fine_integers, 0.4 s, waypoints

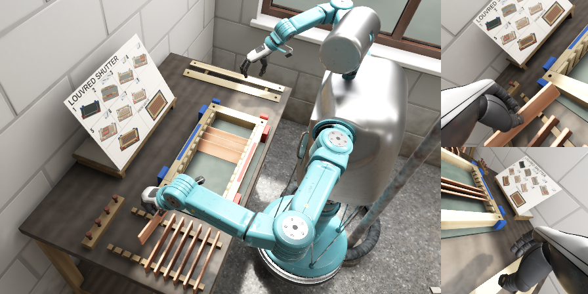R 442 -240 122, 0 0 -100, 86 50 0, 49, tips 15 14 124, 21 79 126, 4 79 125. L 498 504 114, -6 1 -100, -99 14 6, 2, tips 15 -39 124, 21 -56 125, 4 -57 125. Base. Camera 192 948 1040, 19 -62 -76, -93 -36 7
44216,-24039,12226,-15637,-27235,-11,4931,1537,1447,12418,2131,7867,12574,441,7888,12537,49849,50372,11438,20421,-23406,-688,200,1484,-3928,12408,2072,-5603,12515,414,-5653,12518,0,0,0

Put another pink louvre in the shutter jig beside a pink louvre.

44226,-24039,12213,-15634,-27234,-13,4990,1553,1410,12415,2125,7819,12573,443,7846,12535,48366,35715,11094,15039,-25951,-3243,0,1657,-5461,11835,2016,-4621,12131,474,-5150,12329,9,3,-1
